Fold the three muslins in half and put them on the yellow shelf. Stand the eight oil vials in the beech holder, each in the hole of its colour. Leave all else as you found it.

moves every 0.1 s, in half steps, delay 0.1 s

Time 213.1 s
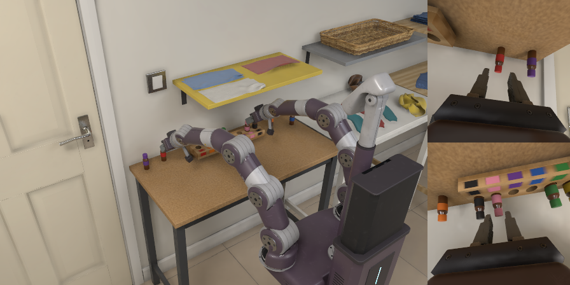C532 R540726659459563565416501446029e604671567 L444726606459565564416500446042e515675520

R518498505
R526498509500500500504 L500498500
R533496514 L500500502
R541498516 L500500502
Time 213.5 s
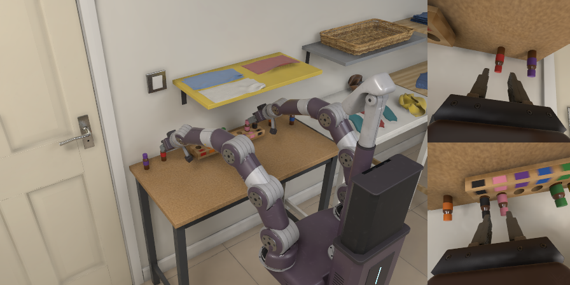C532 R544726661459563565416500446033e606670567 L444726607459565564416500446042e514675520

R551500519 L500500502
R559498521 L500500502
R567498523 L498502504
R571500526500500500505 L498502504500500502500
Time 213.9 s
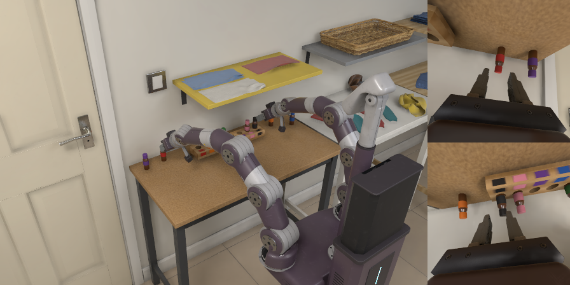C532 R557726665458563565416500446033e611670568 L443726607459565564416500446042e514676521

R573500528 L498504506
R575498528 L498504506
R575500526 L496502506
R577500524500502498500 L496502506
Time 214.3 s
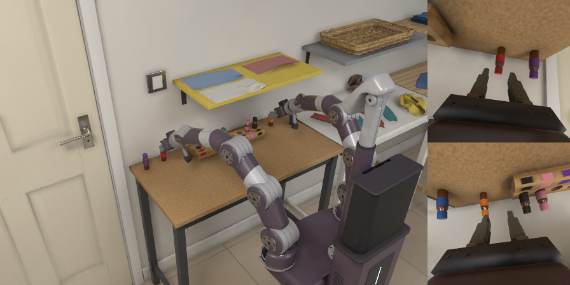C532 R573726671458563565416500446038e617671569 L442727609459565564416500446042e513677522

R577500524 L496504506
R577500524500500498504 L496506506
R577504526 L494506508
R571506528498502500500 L493506510
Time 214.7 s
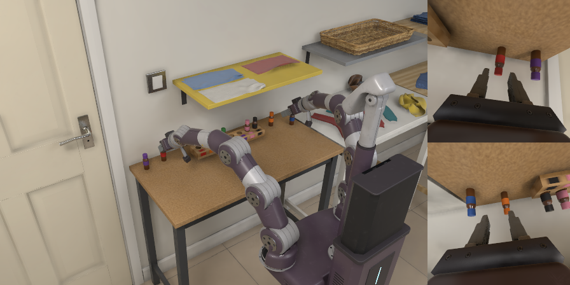C532 R589727676458564565416500446042e623672572 L441729611459565564416500446042e511679524

R564510533 L493508512
R552516541 L491510514
R524524545 L489510513
R496530544502500500505 L489512515
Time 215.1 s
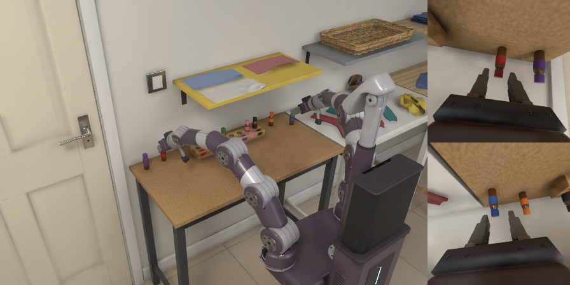C532 R599731685459565564416499446042e626677580 L439731614459565564416500446042e509682527

R482528537 L487514519
R480522531502502500497 L485514519
R481516525 L485514519502500500500
R483512519 L487510517
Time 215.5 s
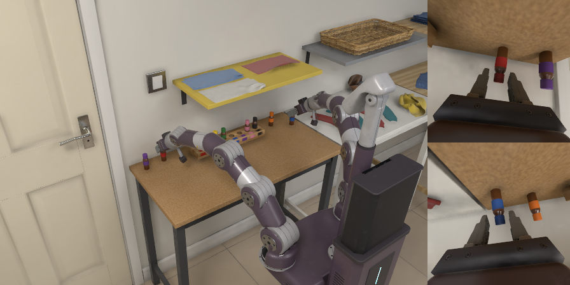C532 R596737693459565564415500447044e624683588 L436735619459565564416500446042e506687531

R489506511 L491508514
R496502506 L496506508
R498500502 L498500502
hold
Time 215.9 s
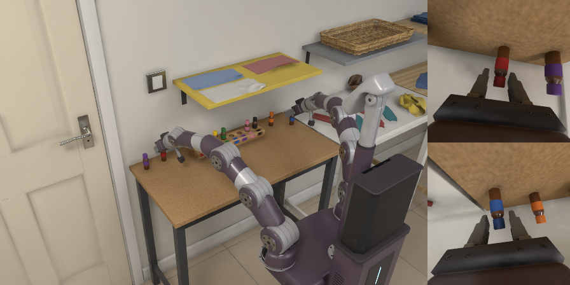C532 R594738695459564565415500447044e623685590 L435736621459564565416500446042e505690533

hold
L500498498
hold
hold
L500498498
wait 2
R500498498500500500496 L500498498500500500496
hold
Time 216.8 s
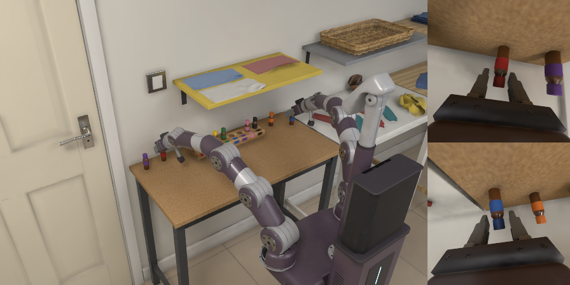C532 R594738695459564565415500447040e623685590 L434736621459564565416500446040e504690533

R500498498500500500496 L500498498500500500496
L500498498500500500496
R502498498500500500496 L500498498500500500496
L500498498500500500496
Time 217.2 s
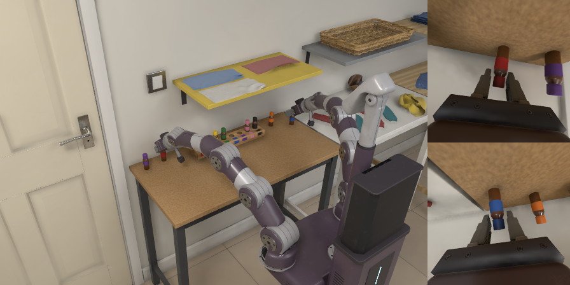C532 R594738695459564565415500447032e623685590 L434737621459565564416500446032e504691533

R500496498500500500496 L500498498500500500496
L500498498502500500496
R500498498500500500496 L502498498502500500496
L502496496500500500496
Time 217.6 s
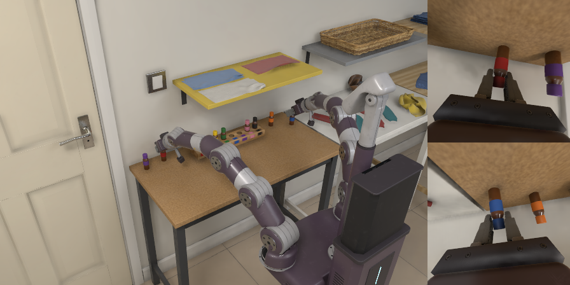C532 R594738695459564565415500447024e623685590 L434736621459564565416500446024e504690533

R502498498500500500496 L500498498500500500496
L500498498500500500496
R500498498500500500496
L500498498500500500496
R500498498502500500496
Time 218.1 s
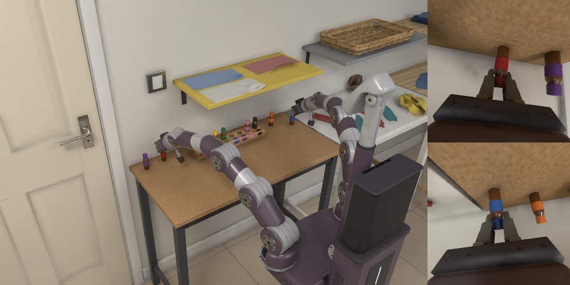C532 R594738695459565564415500447022e623685590 L434736621459564565416500446022e504691533

hold
hold
R500494498 L502494498
R500486498 L502488498
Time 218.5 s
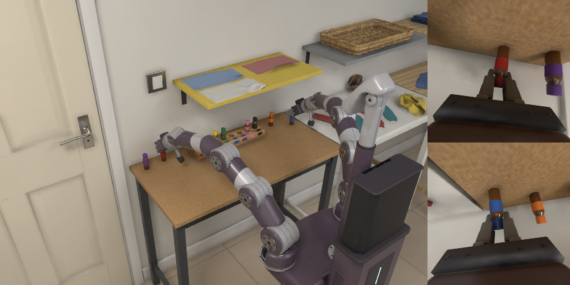C532 R594738695459564565415500447022e623684590 L434736621459564565416500446022e504691533

R502476496500498500500 L502480496
R500470494 L502474494500500502500
R495466490 L508472492
R485464483 L514472493
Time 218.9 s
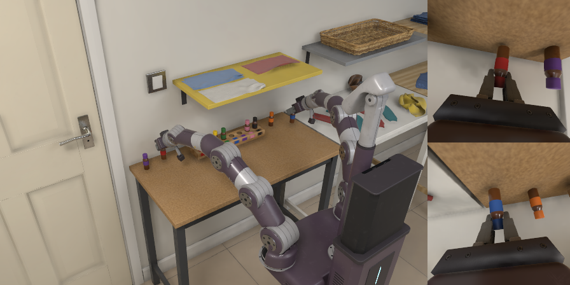C532 R594733694459564565416500446022e623682588 L435732621458564565416499446022e506688532

R467468470 L524474491
R450474459 L534478492
R440484453498500500500 L538482496
R436490453 L538486500
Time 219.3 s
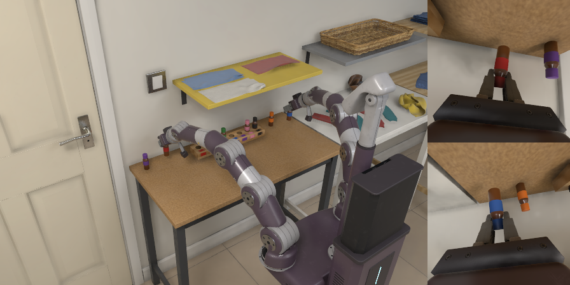C532 R586728688459564565416500446022e620677582 L441727619458564565416499446022e510683529

R434494455 L536492502
R434496453 L538494504
R434496451 L538494506
R434496453 L536492508
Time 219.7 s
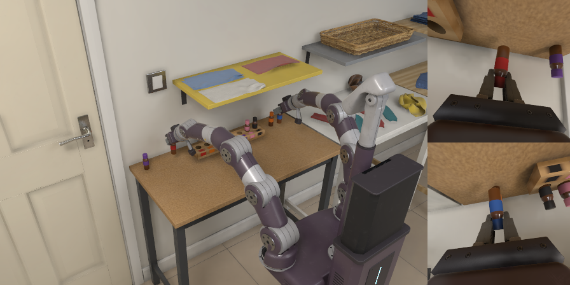C532 R571727678459565564416500446022e615673575 L449726620458564565416499446022e515679528

R434498455 L532496508
R432498454 L534498510
R432498452 L532498510
R432498452 L531496512
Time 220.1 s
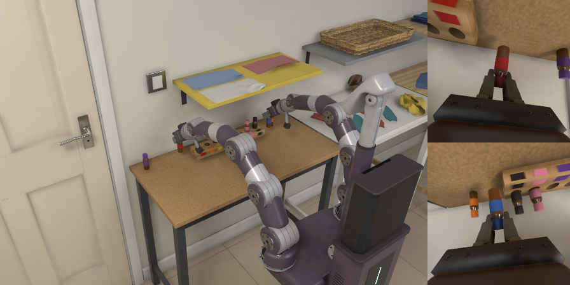C532 R556727669459565564416500446022e610671570 L456726622458564565416499446022e519677529

R434498455 L531496512
R434498455 L529498512
R434498455 L529498512
R432498454 L529498514
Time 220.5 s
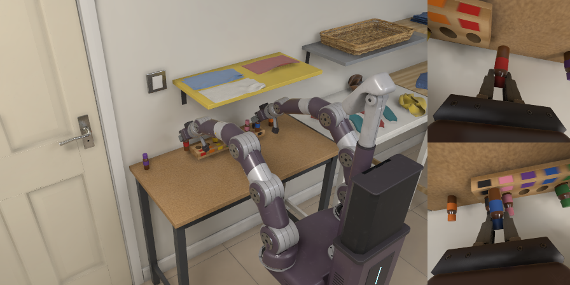C532 R542727659459565564416500446022e604671567 L462726625459564565416500446022e522677529

R428498454 L529498516
R426498456 L527498515
R426498466 L525498515
R433496479 L523496513
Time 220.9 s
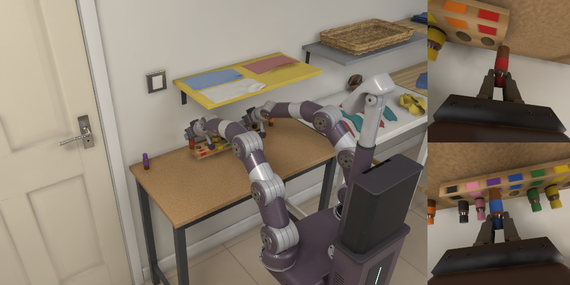C532 R526727650459565564416501446022e596674565 L468726629459564565416500446022e524677531

R450496501 L523496513
R469498520500498502500 L523498511
R481500527 L520500509
R487502523 L512502507
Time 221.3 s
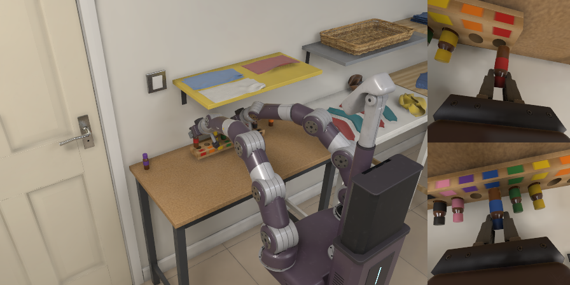C532 R516727652459565564416500446022e590678570 L473726632459564565416500446022e526677532

R491504514 L506504502
R496506508 L504504498
hold
hold
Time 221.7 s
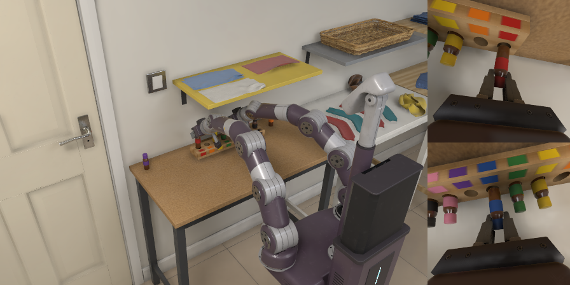C532 R514728655459565564416500446022e589680572 L474727632459564565416500446022e526678533

hold
R502498498
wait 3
R504498500 L500498500
R504498502
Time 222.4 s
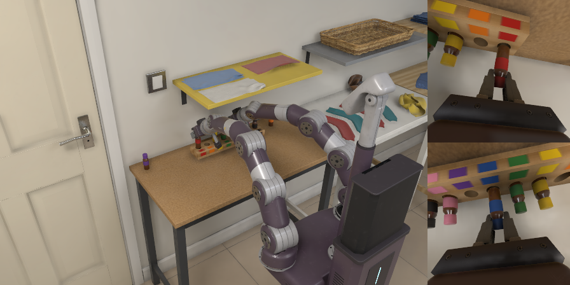C532 R514728655459565564416500446022e589680571 L474727632459564565416500446022e526678533

R502500502 L500500500
R502500500
R502500498 L502502498
R502502498 L502502498
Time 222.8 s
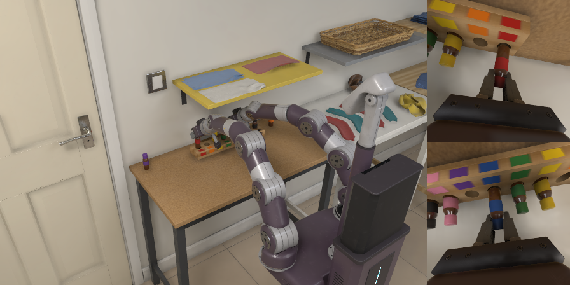C532 R514729656459565564416500446022e589681572 L474727633459564565416500446022e526678533

L502504498
R502504500 L500504498
R502506498 L500508498
R500508498 L500508498
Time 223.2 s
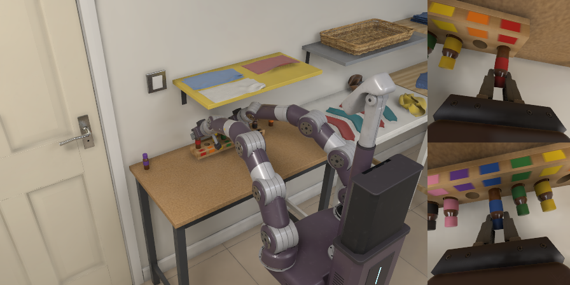C532 R514730656458565564416500446022e589681572 L473729632459564565416500446022e526678533

R500508498 L502508498
R502508498 L502506498
R502508498 L502506500
R502506498 L502506498
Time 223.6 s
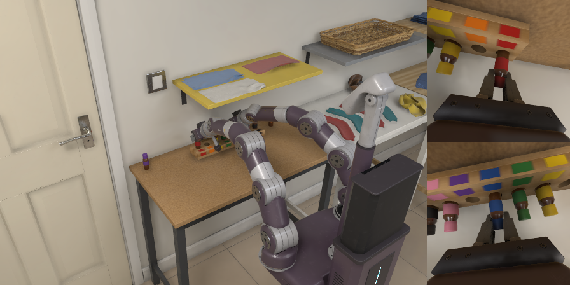C532 R514733656458565564416500446022e588681572 L474731632459564565416500446022e526679533

R500506498 L502506498
R502504498 L500504498
R502504498 L500504498
R502502500 L502502498
